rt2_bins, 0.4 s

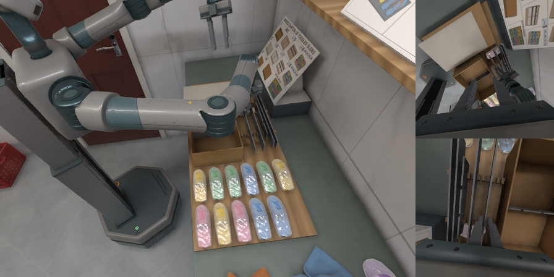R 675 -360 934, 0 0 -100, -86 52 0, 13. L 695 -164 1189, -14 -37 -92, 61 -77 21, 48. Base. Camera 138 -887 1631, 33 56 -76, 80 -59 -8

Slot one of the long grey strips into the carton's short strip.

0 128 128 128 127 127 128 255 128 128 128 128 128 128 160 128 128 128
